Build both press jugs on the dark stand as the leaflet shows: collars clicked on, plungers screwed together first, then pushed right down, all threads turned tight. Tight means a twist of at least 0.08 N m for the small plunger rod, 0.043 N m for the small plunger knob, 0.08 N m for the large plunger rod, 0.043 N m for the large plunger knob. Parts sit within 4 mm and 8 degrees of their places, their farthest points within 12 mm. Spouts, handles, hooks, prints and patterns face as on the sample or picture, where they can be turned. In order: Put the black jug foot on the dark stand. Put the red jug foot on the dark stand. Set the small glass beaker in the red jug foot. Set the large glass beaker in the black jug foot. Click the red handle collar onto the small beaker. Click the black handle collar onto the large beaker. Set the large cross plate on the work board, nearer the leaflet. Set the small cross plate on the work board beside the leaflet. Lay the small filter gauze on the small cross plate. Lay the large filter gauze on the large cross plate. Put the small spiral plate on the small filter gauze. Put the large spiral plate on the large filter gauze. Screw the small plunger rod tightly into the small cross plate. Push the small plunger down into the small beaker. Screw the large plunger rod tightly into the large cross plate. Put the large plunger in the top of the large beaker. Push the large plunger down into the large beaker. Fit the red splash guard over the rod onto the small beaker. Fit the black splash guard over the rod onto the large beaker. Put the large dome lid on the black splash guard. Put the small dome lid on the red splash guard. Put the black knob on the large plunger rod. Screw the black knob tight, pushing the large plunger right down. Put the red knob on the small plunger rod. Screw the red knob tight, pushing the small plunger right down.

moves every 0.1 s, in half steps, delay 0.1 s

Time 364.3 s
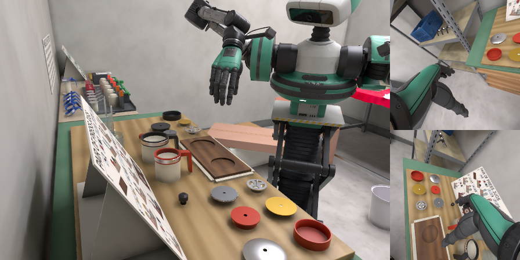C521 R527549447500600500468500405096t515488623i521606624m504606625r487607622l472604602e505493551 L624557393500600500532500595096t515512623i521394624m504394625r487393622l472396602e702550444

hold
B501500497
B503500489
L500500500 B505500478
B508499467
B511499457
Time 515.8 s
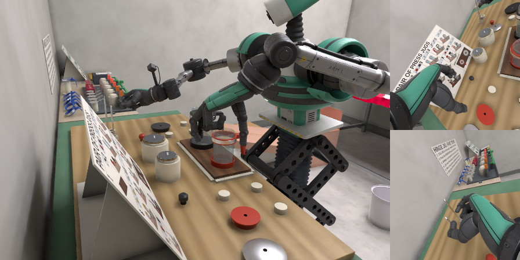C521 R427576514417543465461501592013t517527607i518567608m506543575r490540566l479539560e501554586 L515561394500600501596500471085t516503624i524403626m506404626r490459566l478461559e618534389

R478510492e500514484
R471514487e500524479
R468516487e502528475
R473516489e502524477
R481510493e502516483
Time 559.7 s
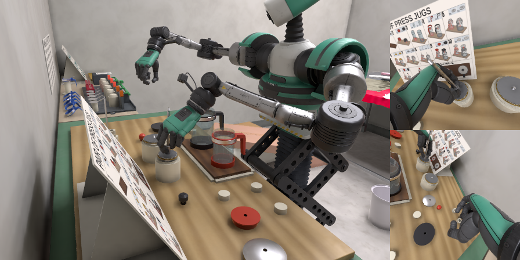C521 R456559532500600499454500411011t517528606i517566608m507543574r490540566l478539560e517533617 L482587439476595520563499578008t515464624i523442624m506441625r490457556l478458551e579555400

L501510504499440498500t502480492
L500510500499496498500t502481493
L501510494500548497500
L501508492500586497500
L498506491500606497500t501482493i499510496m500509496
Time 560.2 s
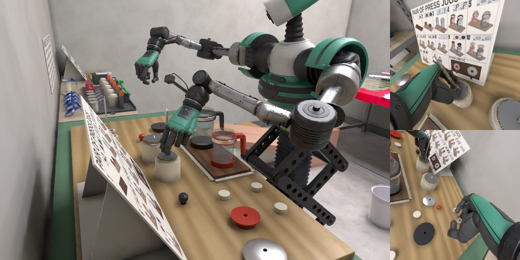C521 R456559533500600499454499411011t517528606i517566608m507543574r490540566l478539560e517533617 L481588440471595512538500592007t515464624i523442625m505441624r490457556l478458551e572557405

L496506493500612497500
L495506494500610497500
L495506497500602500500i498509497
L493506498501598502500
L494506499501596502500
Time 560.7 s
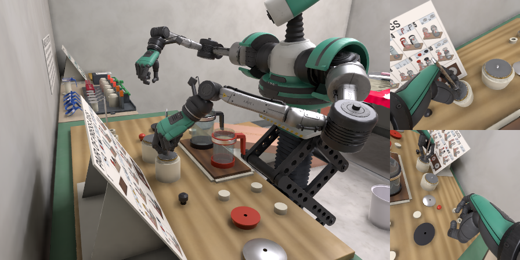C521 R456559532500600499454499411011t517528606i517566608m507543574r490540566l478539560e517533617 L481589439495595530598499521007t516464624i524442624m506441624r490457556l478458551e586553396

L494506502501598502500
L494506502500602500500
L494508505502610499500
L494508505502606499500
L495508504503590500500
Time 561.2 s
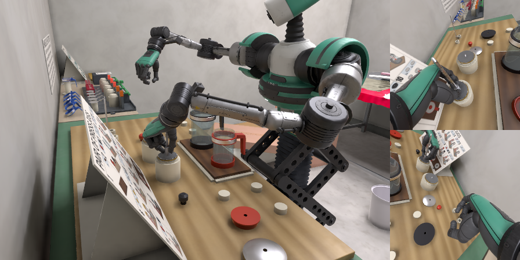C521 R457559532500600499454499411011t517528606i517566608m507543574r490540566l478539560e517533617 L481589439520595523577499436007t516464624i523442625m506442624r490457556l478458551e570554405

L497508503502564499500e429464565
L500508503500532500500e464474532
Le491492508
Lt499481493m500508497
L500508500
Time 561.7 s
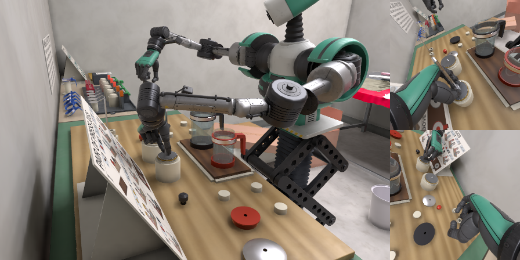C521 R456559532500600499454499411011t517528606i517566608m507543574r490540566l478539560e517533617 L480589439529595512539499408007t516464624i523442625m506442624r490457556l478458551e555547417

hold
hold
L503500500502474499500
L504492499502442499500
L506490498500416500500
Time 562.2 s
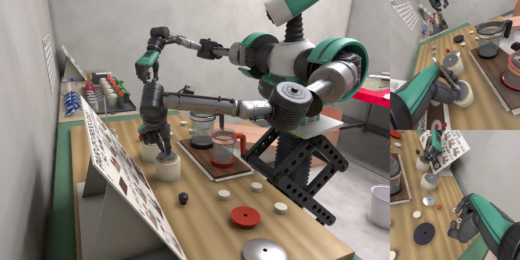C521 R456559533500600499454499411011t517528606i517566608m507543574r490540566l478539560e517533617 L480588439527595515551499414007t514464624i523442625m506441625r490457556l478458551e557548415

L507490499500400500500t501483494
L508494501501396502500t501485495i498508497e601502437
L506496501503398503500m500508496
L506496501503402500500
L505498503503406500500i499507497e534520490
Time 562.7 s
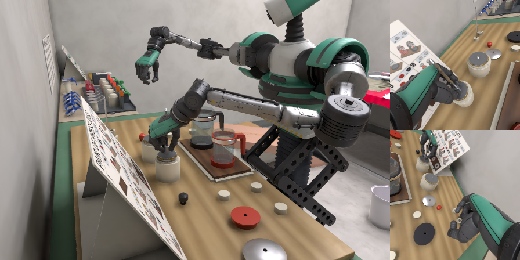C521 R456559532500600499454499411011t517528606i517566608m507543574r490540566l478539560e517533617 L481587439505595530599499486008t514464624i523442625m506441625r490457556l478458551e582551397

L504498502500404500500t502485495e509544508
L506500501500398500500
L504496502500394500500i499508497
L504500505500390500500t502484494
L504502507500392500500
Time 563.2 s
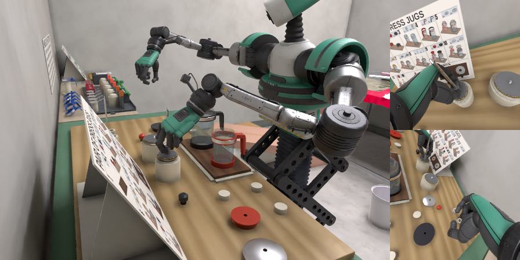C521 R456559532500600499454500411011t517528606i517566608m507543574r490540566l478539560e517533617 L482587439479595523572499569008t514464624i523442625m506441625r490457556l478458551e583557399

L501508507499408498500
L501510504499440498500i498509497m500509496
L503510500500496497500t502484494
L502508496500548497500
L501508492500586497500
